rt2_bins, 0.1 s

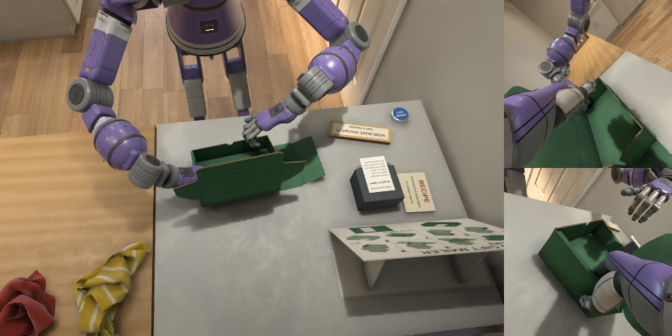R 506 -124 38, 17 6 -98, -27 96 2, 4, tips 16 39 123, 21 60 125, 4 56 125, -13 54 120. L 441 96 146, 24 -12 -96, 3 99 -12, 0, tips 64 -96 80, 23 -81 105, 5 -85 111, -13 -79 106. Base. Camera 963 -50 1030, -45 9 -89, 21 98 -1

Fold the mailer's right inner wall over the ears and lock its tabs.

0 128 128 128 128 128 128 255 128 125 130 128 130 129 128 129 129 128 128 128 130 145 126 117 128 125 255 128 128 128 128 128 128 128 128 128 128 128 128 128 128 128
